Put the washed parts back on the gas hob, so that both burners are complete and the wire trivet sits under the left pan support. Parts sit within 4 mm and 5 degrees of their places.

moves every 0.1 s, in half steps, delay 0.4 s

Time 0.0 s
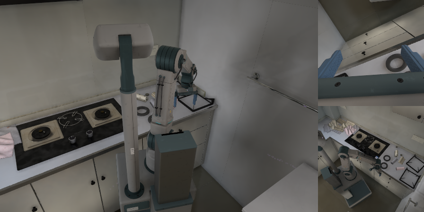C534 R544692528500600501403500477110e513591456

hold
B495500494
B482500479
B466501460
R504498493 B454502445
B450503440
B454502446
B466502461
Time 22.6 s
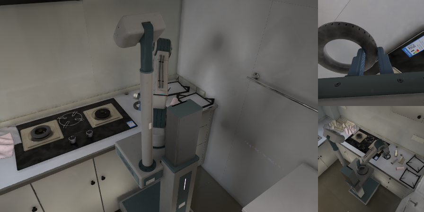C534 R469744588474597503489500401023e506610547

R393498475502492500500
R395498475502494500500
R395498475502494500500
R395498475502492500500
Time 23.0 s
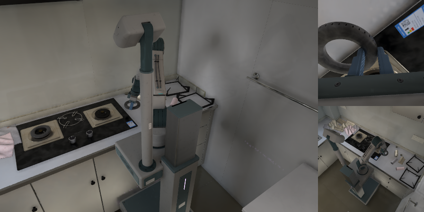C534 R450740583474597502494500400023e496608544

R392500477502492500500
R392500477500492500500
R399500476502492500500
R408504479502494500500
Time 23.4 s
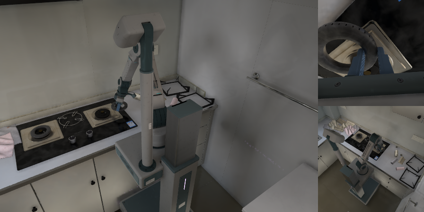C534 R427739578474597501499501400023e481610542

R437514486
R469522492
R492514498
R498504500
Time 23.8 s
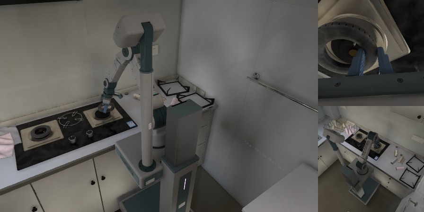C534 R405740573474597500505501400023e466614539

hold
R500498500500498500500
R502498500
hold
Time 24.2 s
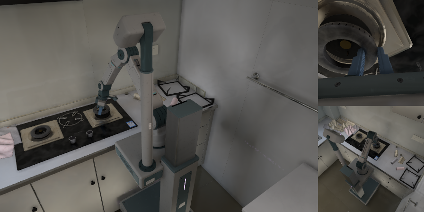C534 R398743571474597500506501400023e460618539

hold
hold
R503512503
R505524505500500502500
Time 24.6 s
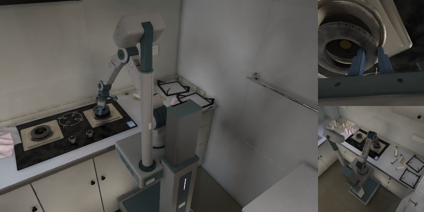C534 R398743571474597499506501400023e460618540

R504526507e494518515
R503520505
R502516500500500500500
R500514500
hold
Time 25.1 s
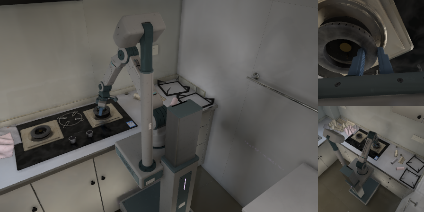C534 R398746572474597499507501400023e460620542

R500500500
hold
hold
R502500500500500500510
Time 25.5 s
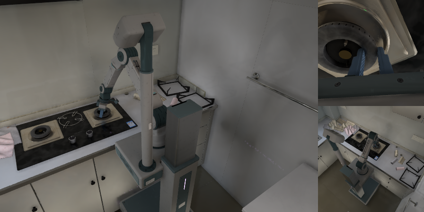C534 R399750572474596498507500400023e458623544

R500500500500500500507
hold
R500500500
hold
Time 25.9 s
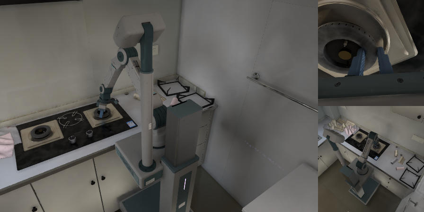C534 R399751572474596498507500400023e458623544

hold
R500498500
hold
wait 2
R503478503
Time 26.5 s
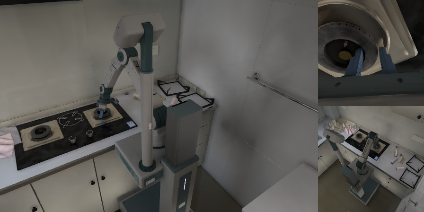C534 R399751572474596498507500400030e458623544

R510456511500502500524
R532452537500508500500
R554462563500514500500
R568478581500518500500
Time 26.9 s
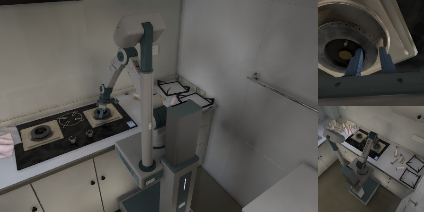C534 R399750572474596498507500400030e458623544

R571490584500520500500
R573498587500520500500
R572500589500520500500
R575500587500518500500
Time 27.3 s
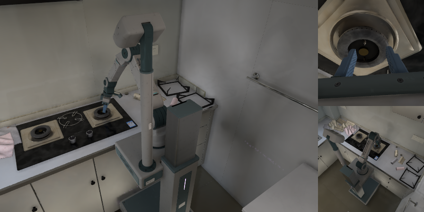C534 R407741582474596500499500400054e465618543

R575500587500518500500
R574500589500520500500
R574500589500520500500e526520527
R573500587500520500500
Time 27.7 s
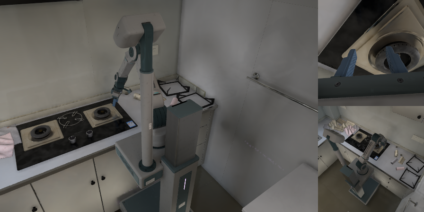C534 R423740601474596504485500401054e474619549

R573500587502520499500
R575500587502520499500
R575500587500518500500
R574502589500518500500
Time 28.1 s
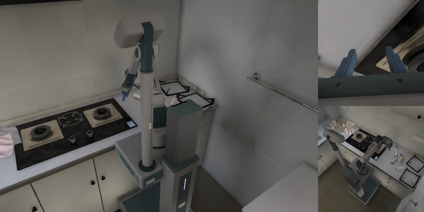C534 R439740620475596507471500404054e481623556

R576502590500520500500
R575502587502520500500
R573508587502520500500
R569524579500518500500
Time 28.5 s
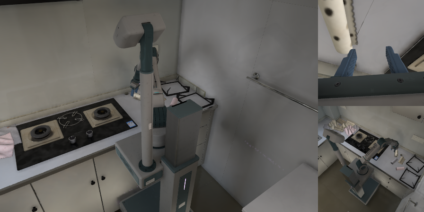C534 R455740638476597511458500409054e487629563

R557540566500514500500
R535546540502508500500
R513542516502504500500
R500526502
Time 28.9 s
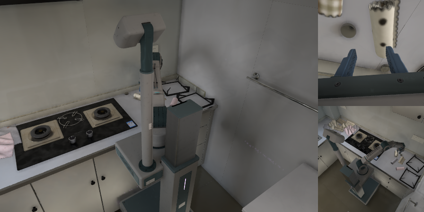C534 R471742657478596515445500416054e493640571

hold
hold
hold
hold
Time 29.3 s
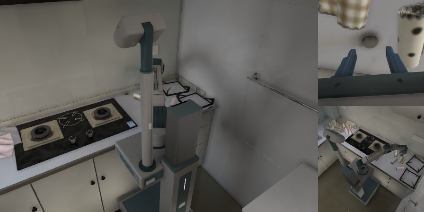C534 R477751664479596516441500419054e496652577

hold
R500514502500500498500
R500528502
R500532502
R501522502
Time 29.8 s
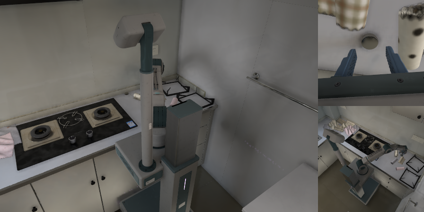C534 R477751664479596516441500419054e496652577

R502512500
hold
hold
R500500500498500500460
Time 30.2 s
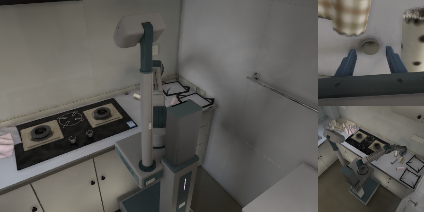C534 R477756664480597516441501419054e496655578

R500500500498500500460
R498500500500500500464
hold
R500498500
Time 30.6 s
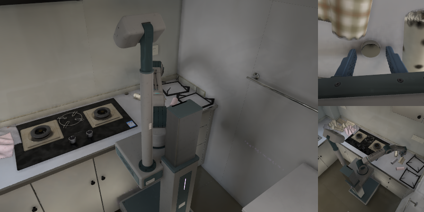C534 R477757664480597516441501419051e496657578

R500486500
R500470500
R500454500
R500450500
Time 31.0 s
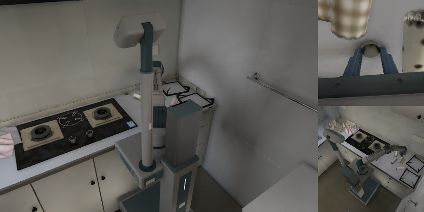C534 R477757664480597516441501419033e496657578

R500456500
R500468498
R500484498
hold
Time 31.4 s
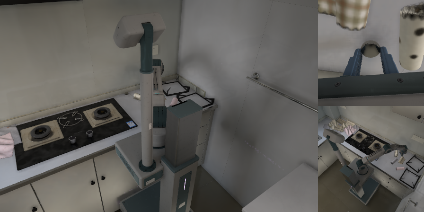C534 R477750664480597516441501419033e496653577

hold
R490486491500498500500
R477472478500496500500
R454472455500492500500
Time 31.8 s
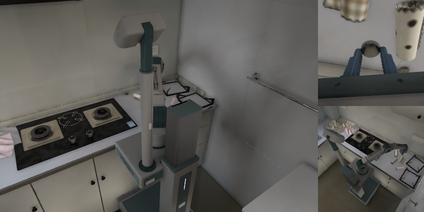C534 R477745664480597516441501419033e496649575

R432484433500490500500
R421492422500488500500
R418496417500486500500
R418498417498486500500e457456464
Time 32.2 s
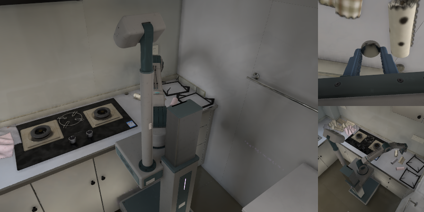C534 R474741661479597516442501418033e495646574

R418500417498488500500
R419500420500488500500
R420500418500486500500
R420498418500486500500
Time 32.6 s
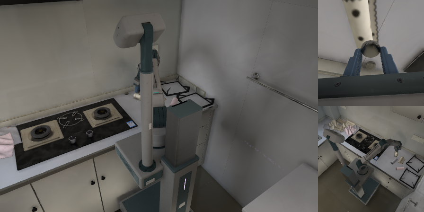C534 R457740644478597514450501413033e489634567

R417498419500488500500
R419500420498488500500
R419500420498486501500
R419500420500486502500
